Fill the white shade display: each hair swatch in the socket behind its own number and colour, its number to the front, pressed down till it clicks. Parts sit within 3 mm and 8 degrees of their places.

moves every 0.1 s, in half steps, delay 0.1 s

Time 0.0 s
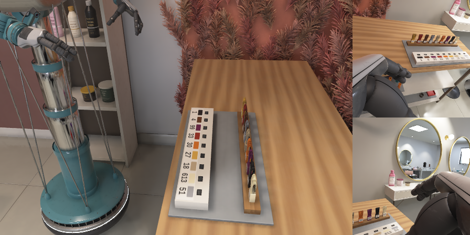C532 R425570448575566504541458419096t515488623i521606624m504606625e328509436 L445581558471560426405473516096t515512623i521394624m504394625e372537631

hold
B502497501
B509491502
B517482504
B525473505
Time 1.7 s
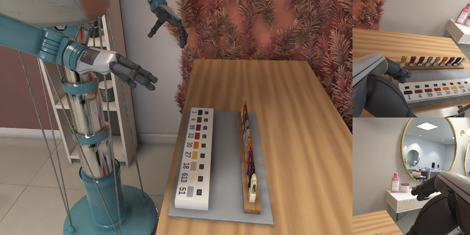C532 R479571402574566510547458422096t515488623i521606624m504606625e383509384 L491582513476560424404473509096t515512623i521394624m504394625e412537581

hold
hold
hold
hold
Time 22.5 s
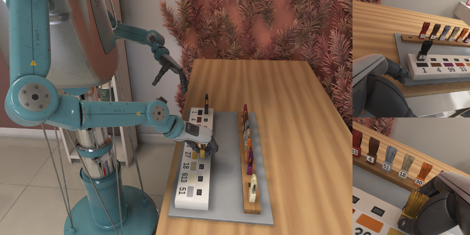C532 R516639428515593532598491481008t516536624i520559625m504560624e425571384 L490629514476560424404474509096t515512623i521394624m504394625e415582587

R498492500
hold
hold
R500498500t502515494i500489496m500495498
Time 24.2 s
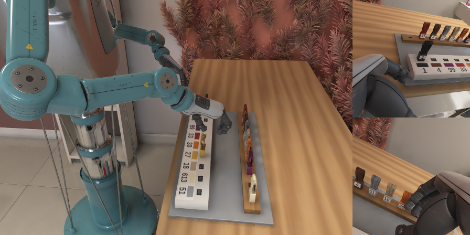C532 R526616423514594531598492481029t515525624i521569626m504569625e435560375 L490629514476560424404473509096t515512623i521394624m504394625e415582587

R588516477
R580522478498498498500
R560524482
R539520489
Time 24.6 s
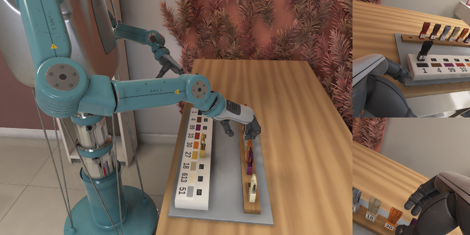C532 R544620418514594531598491482029t515525624i521569626m504569625e448562381 L490629514476560424404473509096t515512623i521394624m504394625e415582587

R517512494
hold
hold
hold
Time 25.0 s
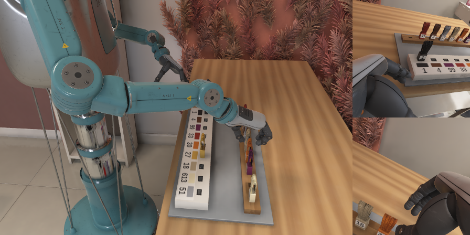C532 R547622417515594531598490482029t515525624i521569626m504569625e450562383 L490629514476560424404473509096t515512623i521394624m504394625e415582587

R503514506
R507532511t500503500i501497499m501498500
R510552517t501504500m501499500
R509562521500500498500t501510498i500493498m500498499
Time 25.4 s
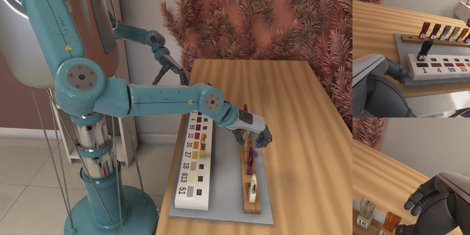C532 R549628419515594531598490482025t515527624i521567625m504568625e451565387 L490629514476560424404473509096t515512623i521394624m504394625e415582587

R504562520t500501500i499500500m499500500
R502552514t500505499i500497500m500498500
R501538510t500498501i500502501m500499501
R501526506t500501501i500498501m500496501
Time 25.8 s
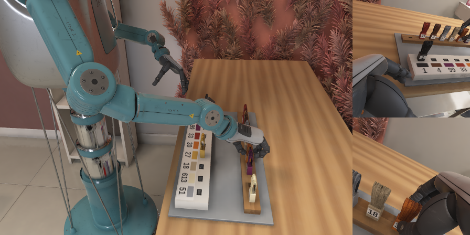C532 R549640422515594531598490482018t515532623i521564625m504566625e453570394 L490629514476560424404473509096t515512623i521394624m504394625e415582587

Rt500501501i500497501m500496500
R502504500t500503500i500496500m500495500
Rt500504500i500495500m500494500
R500496500t500506498i500495498m500498499
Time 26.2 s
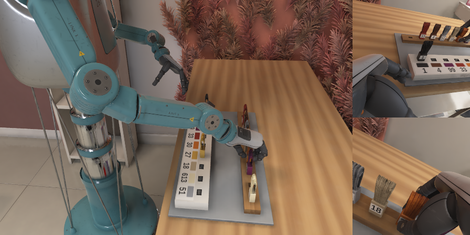C532 R550641423516594530598490482013t515533624i521561626m504561626e454570395 L490629514476560424404473509096t515512623i521394624m504394625e415582587

R498478500t501514496i500491497m500497498
R492460501t502522492i499487495m501495497
R476446505t502521492i499487495m501494497e474486465
R459444513500500502500t502521491i499486494m500492497
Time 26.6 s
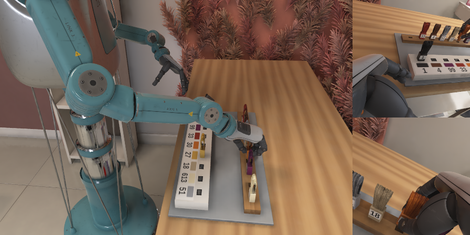C532 R547634423516594530598489482009t515536624i521559625m504560625e450569390 L490629514476560424404473509096t515512623i521394624m504394625e415582587

R439456530i499485495m500492497
R423472548500500502500t502520492
R417486559
R419500562500500502500
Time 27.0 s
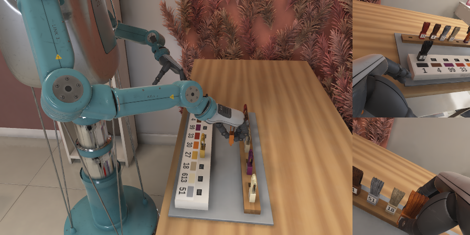C532 R532627432515594530598490482009t515536624i520559625m504560625e438570387 L490629514476560424404473509096t515512623i521394624m504394625e415582587

R425516549
R435526530
R456532516
R479530507
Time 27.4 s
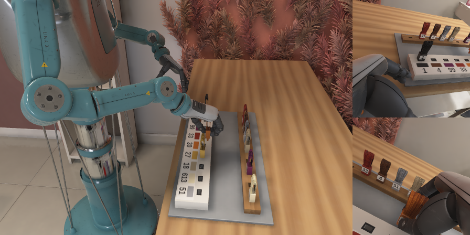C532 R519631439514594530598491482008t515536624i520559625m504560625e428574389 L490629514476560424404473509096t515512623i521394624m504394625e415582587

R494520503
hold
hold
hold
R496502499502496498500
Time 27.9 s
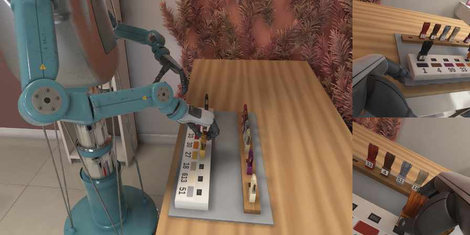C532 R518634440514594530598491482008t515536624i520559625m504560625e427575390 L490629514476560424404473509096t515512623i521394624m504394625e415582587

R494506499505494495500
R496514500
R500520500
R500522502
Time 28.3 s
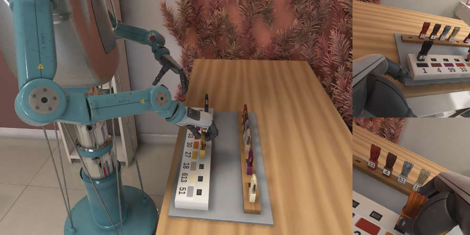C532 R517636440515593533598490484008t515536624i520559625m504560625e426575390 L490629514476560424404473509096t515512623i521394624m504394625e415582587

R500522500
R500524500
R500524500
R498524498t502521492i500485494m500494498
